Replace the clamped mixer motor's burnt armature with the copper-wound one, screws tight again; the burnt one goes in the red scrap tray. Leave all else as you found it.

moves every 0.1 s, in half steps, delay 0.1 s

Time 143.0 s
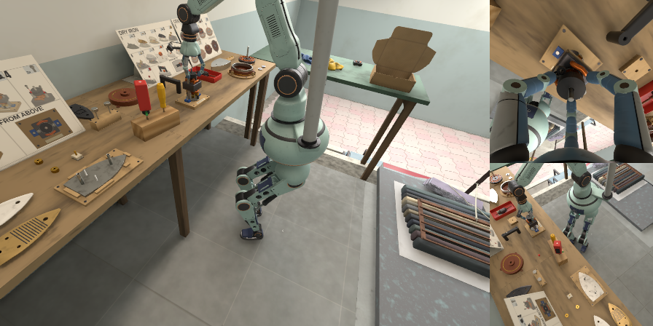C541 R442610537500600500525500597051t500466647i529517646m471517646e510504502

Rt500505500i496498500m504498500
Rt500505500i496498500m504498500
Rt500505500i496498500m504498500
Rt500503499i497498499m503498499
Rt500508497i490494496m510494496
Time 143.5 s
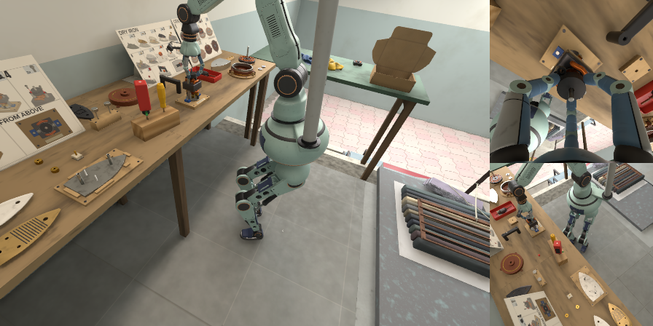C541 R442609537500600500525500597042t500471647i525515647m474515647e510504502

Rt500514494i483490492m517490492
Rt500515494i481489491m519489491
hold
hold
hold
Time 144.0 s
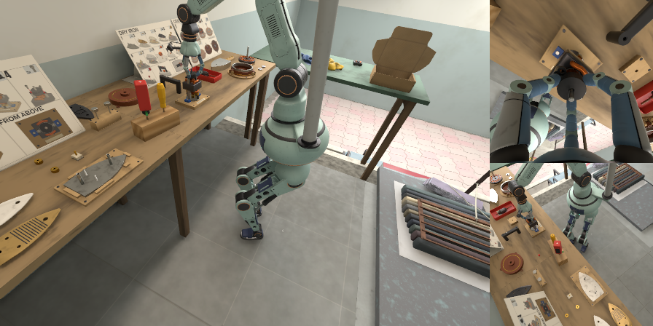C541 R442610537500600500525500597040t500473646i524514646m476514646e510504502

R500490500
R500482500
R502480499
R502482499500498500500
